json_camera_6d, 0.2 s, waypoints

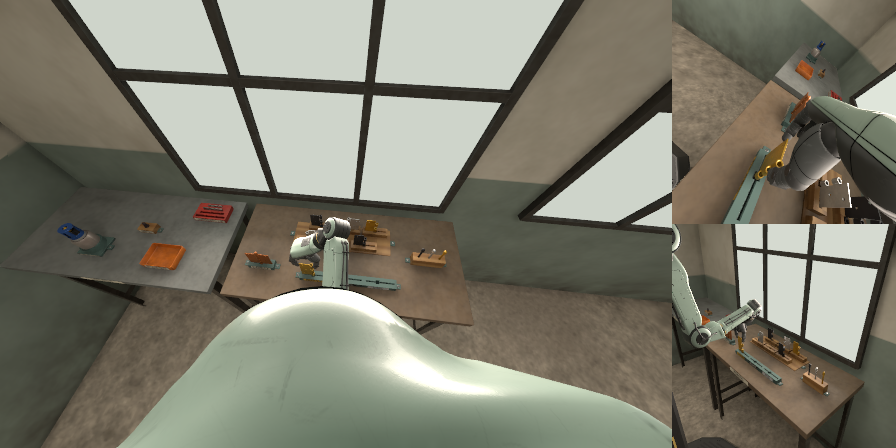R -122 161 890, 0 61 79, -99 -11 8, 34, tips 19 19 149, 19 90 150, 8 54 76, -14 51 67. Base. Camera 1795, 0 -56 -83
{"arm": {"position": [-0.122, 0.161, 0.890], "rotation": [-0.135, 0.783, -0.607, -0.991, -0.106, 0.083], "gripper": 0.034, "thumb": [0.019, 0.019, 0.149], "index": [0.019, 0.090, 0.150], "middle": [0.008, 0.054, 0.076], "ring": [-0.014, 0.051, 0.067]}, "base": [0.000, 0.000, 0.000]}

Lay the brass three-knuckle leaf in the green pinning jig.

{"arm": {"position": [-0.122, 0.162, 0.891], "rotation": [-0.149, 0.781, -0.606, -0.989, -0.117, 0.091], "gripper": 0.019, "thumb": [0.020, 0.027, 0.148], "index": [0.021, 0.082, 0.149], "middle": [0.008, 0.053, 0.077], "ring": [-0.014, 0.051, 0.067]}, "base": [0.000, 0.000, 0.000]}
